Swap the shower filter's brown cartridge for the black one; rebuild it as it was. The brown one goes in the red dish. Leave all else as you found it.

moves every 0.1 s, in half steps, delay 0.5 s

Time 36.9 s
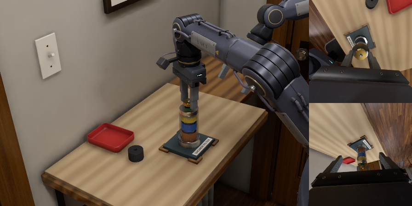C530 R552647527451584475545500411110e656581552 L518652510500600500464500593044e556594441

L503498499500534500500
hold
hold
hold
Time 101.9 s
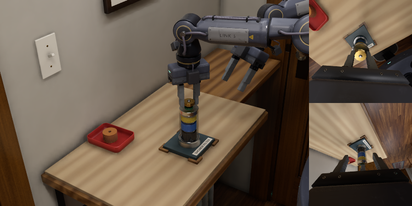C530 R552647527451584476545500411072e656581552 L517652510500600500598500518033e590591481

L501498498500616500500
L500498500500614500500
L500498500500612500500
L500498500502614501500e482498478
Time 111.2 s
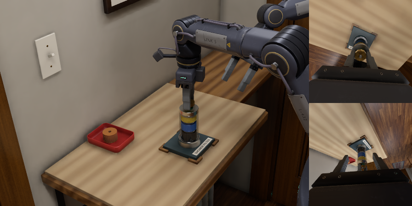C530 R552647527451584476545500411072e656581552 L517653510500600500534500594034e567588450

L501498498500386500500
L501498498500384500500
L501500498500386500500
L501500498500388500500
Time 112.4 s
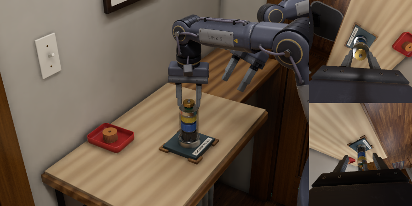C530 R552647527451584476545500411072e656581552 L517653510500600500400500498043e575585458

L501498498500386500500
L503498499500388500500
L501500498500386500500
L501500498500384500500
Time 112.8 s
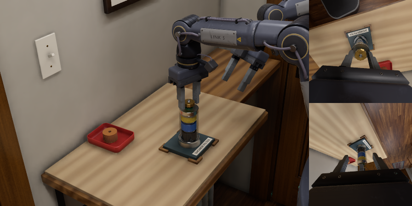C530 R552647527451584476545500411072e656581552 L517653510500600500425500434043e578585460

L501498498500388500500e520508533
L502498497500388500500
L503498499500388500500
L503500499500388500500
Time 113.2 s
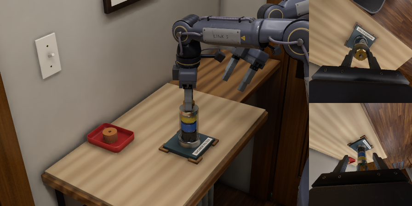C530 R552647527451584476545500411072e656581552 L517653510500600500498500400043e582586466

L501500498500386500500
L501500498500386500500
L501498498500388500500e516520540
L501498498500388500500
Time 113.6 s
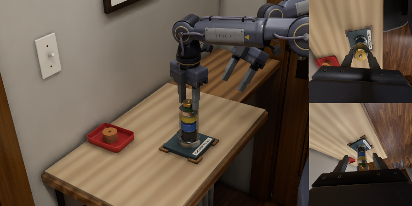C530 R552647527451584476545500411072e656581552 L517653510500600500572500430043e586587472

L501498498500392500485
L501498498500428500500
L501498498500466500500
L502500497500490500500
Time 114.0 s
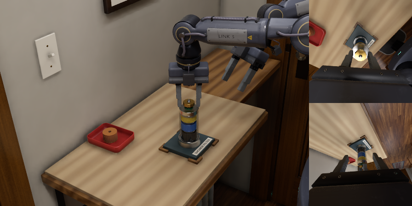C530 R552647527451584476545500411072e656581552 L517653510500600500600500504043e589590478

L502500497
hold
hold
hold
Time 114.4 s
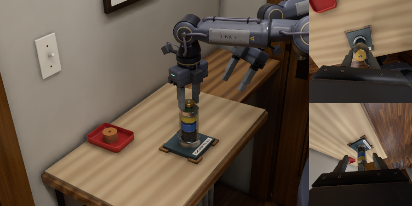C530 R552647527451584476545500411072e656581552 L517653510500600500578500562043e591593485

hold
L503498499500546500500
L503498499500592500500
L503498499500614500500
L501498498500616500500
L501498498500614500500e485486470
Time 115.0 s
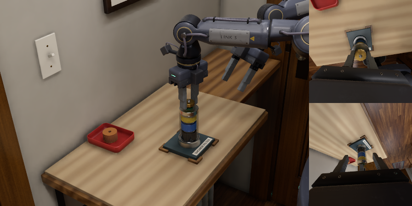C530 R552647527451584476545500411072e656581552 L517653510500600500577500564033e592593485

L501498498502614501500
L501498498502614501500
L501498498500614500500
L501498498500614500500
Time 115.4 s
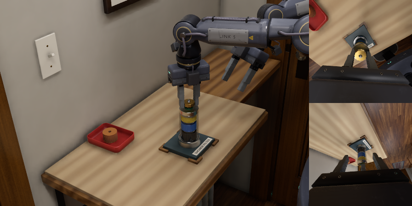C530 R552647527451584476545500411072e656581552 L517653510500600500598500518033e590591480

L500498500501614498500e482496476
L500498500501616498500
L500498500500614500500
L500498500502616501500
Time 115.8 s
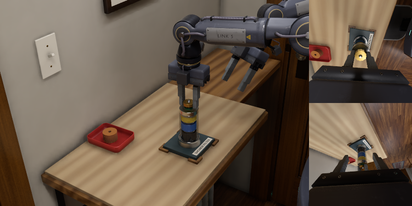C530 R552647527451584476545500411072e656581552 L517653510500600500580500440033e587588473

L500498500502612501500
L500498500502612501500
L500498500500614500500
L502498501500616500500e484500484
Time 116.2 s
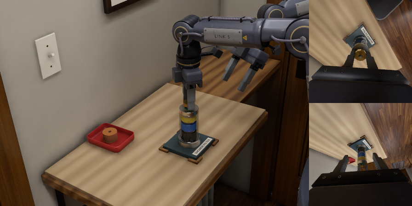C530 R552647527451584476545500411072e656581552 L517653510500600500512500401033e583586468

L502498501502612501500
L502498501503614499500
L502498501501614498500
L502498501500614500500
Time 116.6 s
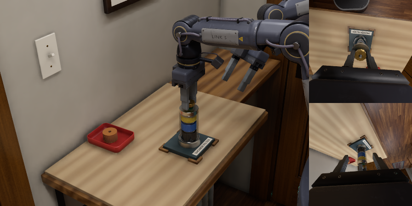C530 R552647527451584476545500411072e656581552 L517653510500600500436500423033e579585462

L502498501500614500500
L502498501500612500500e486504488
L502498501501614498500
L502498501501616498500
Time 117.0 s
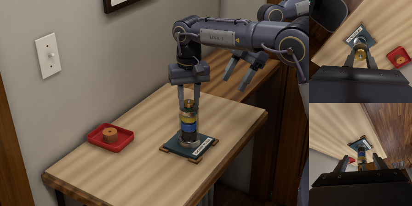C530 R552647527451584476545500411072e656581552 L517653510500600500400500495033e575585457

L502498501500614500500
L502498501500614500500
L503498499500608500510
L503498499500572500500e493502496
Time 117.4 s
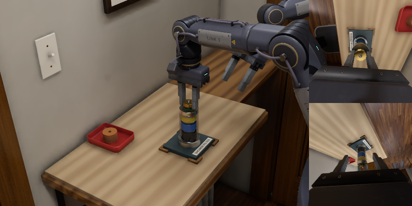C530 R552647527451584476545500411072e656581552 L517653510500600500428500569033e572586454

L503498499500536500500
hold
L501500498500494500500
L501500498500454500500
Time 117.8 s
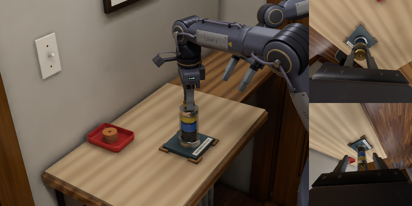C530 R552647527451584476545500411072e656581552 L517653510500600500501500600033e568587451

L503500499500414500500
L503498499500392500500
L501498498500386500500
L501498498502386501500
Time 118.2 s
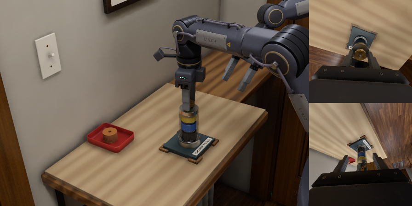C530 R552647527451584476545500411072e656581552 L517653510500600500535500594043e567587450

L503500499500388500500e519496520
L503500499500386500500
L502498501500384500500
L501498498500386500500
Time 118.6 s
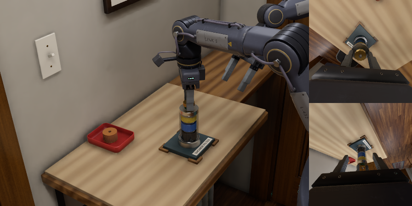C530 R552647527451584476545500411072e656581552 L517653510500600500485500599043e569587451

L501498498500386500500
L501500498500386500500e519500523
L501500498500386500500
L501498498500386500500
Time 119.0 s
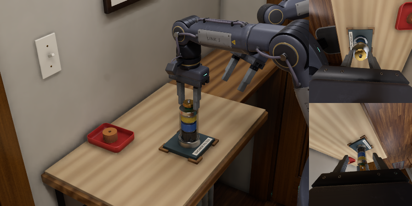C530 R552647527451584476545500411072e656581552 L517653510500600500412500548043e573586456

L501498498500388500500
L503498499500388500500
L503498499500388500500e521502528
L501498498500384500500
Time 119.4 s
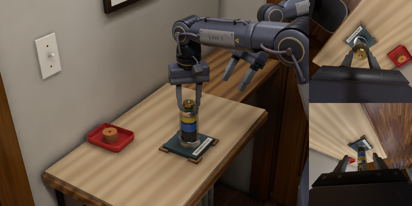C530 R552647527451584476545500411072e656581552 L517653510500600500402500478043e576585458

L501500498500386500500
L501500498500386500500
L503498499500386500500
L501498498500388500500e520510533
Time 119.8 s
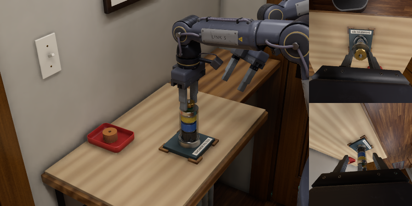C530 R552647527451584476545500411072e656581552 L517653510500600500449500414043e579585463

L501500498500388500500
L503500499500386500500
L502498497500386500500
L502498497500384500500
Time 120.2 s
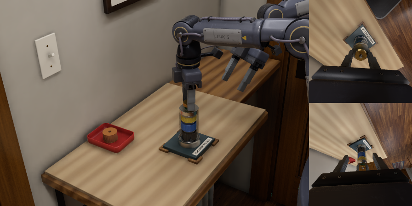C530 R552647527451584476545500411072e656581552 L517653510500600500538500408043e584587470

L501500498500384500500e516520540
L503500499500388500500
L501498498500392500485
L501498498500428500500
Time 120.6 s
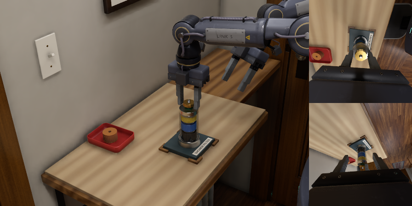C530 R552647527451584476545500411072e656581552 L517653510500600500589500454043e587588475

L501498498500468500500
L501498498500490500500
hold
hold
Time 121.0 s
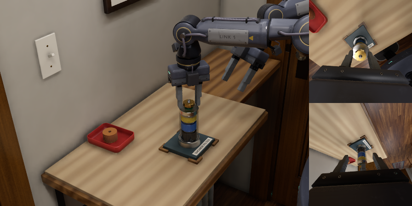C530 R552647527451584476545500411072e656581552 L517653510500600500594500534043e591592482

hold
hold
L503500499500544500500
L503500499500590500500
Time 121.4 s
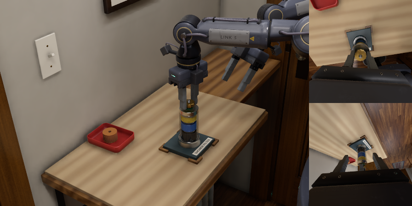C530 R552647527451584476545500411072e656581552 L517653510500600500577500564033e591593485

L503500499500610500500
L501500498500610500500e486486471
L501500498502612501500
L501500498502610501500
L501500498500610500500
L501500498500612500500
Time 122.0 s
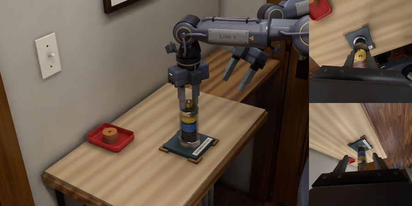C530 R552647527451584476545500411072e656581552 L517653510500600500593500537033e590592482

L501500498500612500500
L501500498501610498500e482494476
L501500498501612498500
L500500500500610500500
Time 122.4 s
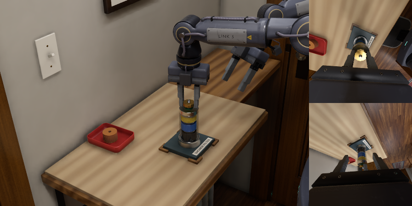C530 R552647527451584476545500411072e656581552 L517653510500600500592500460033e588588475

L500500500500612500500
L500500500500614500500
L500500500502612501500
L500500500502610501500e485500482
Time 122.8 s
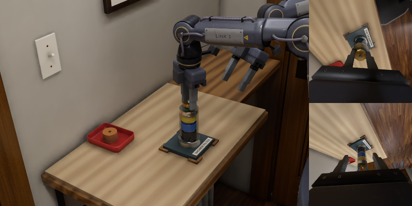C530 R552647527451584476545500411072e656581552 L518653510500600500535500406033e584586469

L500500500502612501500
L500500500500612500500
L502500501500610500500
L502500501500612500500
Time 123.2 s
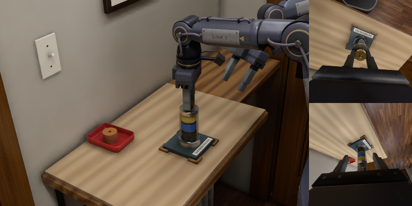C530 R552647527451584476545500411072e656581552 L518653510500600500449500414033e579585462

L502500501501610498500
L502500501501604498500
L502500501503570499500
L502500501502532501500
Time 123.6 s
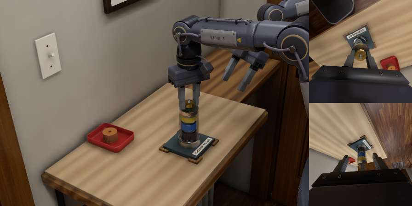C530 R552647527451584476545500411072e656581552 L517653510500600500406500467033e576585459

L502500501500510500500
hold
hold
L502500501500542500500e500500500
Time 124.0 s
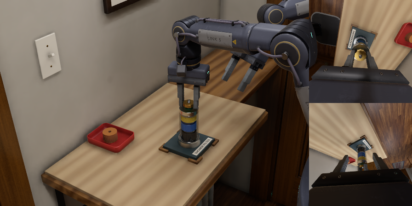C530 R552647527451584476545500411072e656581552 L517653510500600500410500544033e572586455

L502500501500578500500
L501500498500564500500
hold
hold
